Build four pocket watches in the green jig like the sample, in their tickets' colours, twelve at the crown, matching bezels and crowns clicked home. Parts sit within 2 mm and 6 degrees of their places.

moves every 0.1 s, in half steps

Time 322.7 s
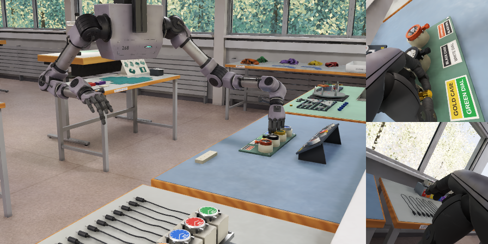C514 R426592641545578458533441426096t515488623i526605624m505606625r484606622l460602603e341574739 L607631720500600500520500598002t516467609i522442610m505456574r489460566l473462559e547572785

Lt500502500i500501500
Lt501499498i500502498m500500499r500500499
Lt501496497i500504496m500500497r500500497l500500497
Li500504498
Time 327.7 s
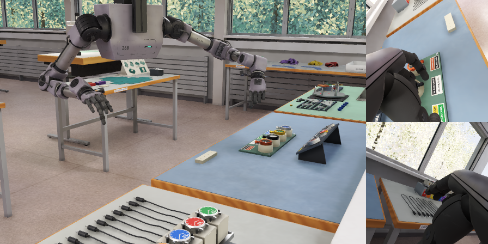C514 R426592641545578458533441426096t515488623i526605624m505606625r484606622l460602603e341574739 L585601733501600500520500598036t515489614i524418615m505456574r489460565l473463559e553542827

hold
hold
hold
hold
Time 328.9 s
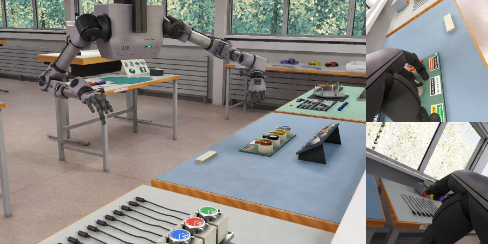C514 R426592641545578458533441426096t515488623i526605624m505606625r484606622l460602603e341574739 L585601734500600500520500598036t515489614i524418615m505456574r489460565l473463559e554540828

done
